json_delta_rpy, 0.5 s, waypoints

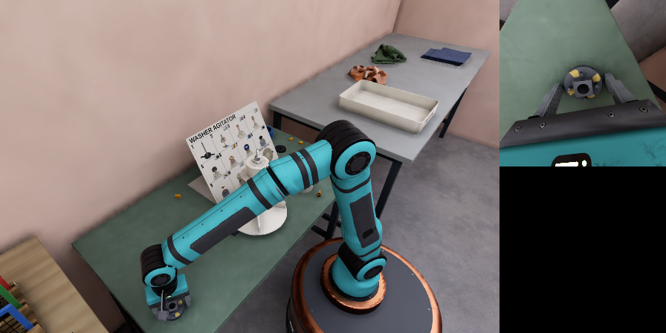R 467 574 16, 0 0 -100, 54 84 0, 80. Base. Camera 28 799 921, 44 -63 -64, -82 -57 0

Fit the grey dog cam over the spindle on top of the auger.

{"arm": {"position": {"x": 0.8, "y": -0.8, "z": 3.4}, "rotation": {"roll": -0.1, "pitch": 0.1, "yaw": 0.0}, "grip": 0.50}}
